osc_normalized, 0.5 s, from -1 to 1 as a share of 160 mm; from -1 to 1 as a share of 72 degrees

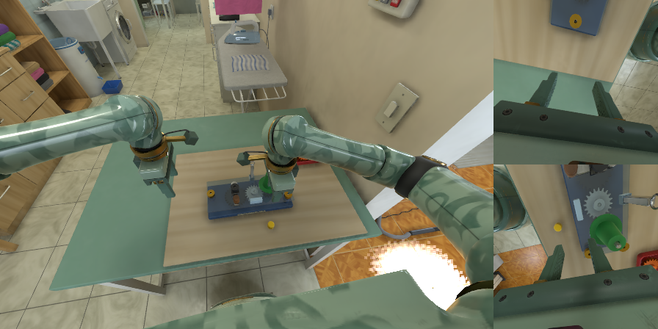R 380 -137 154, 1 -1 -100, 100 -3 1, 41. L 432 137 192, -1 0 -100, -100 3 1, 60. Base. Head -10 51. Camera 129 -14 603, 62 -11 -78, -18 -98 0

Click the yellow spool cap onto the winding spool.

[-0.257, 0.032, -0.537, 0.000, 0.000, 0.000, 0.26, 0.000, 0.000, 0.000, 0.000, 0.000, 0.000, -0.09, 0.000, 0.000, 0.000, 0.000, 0.000]
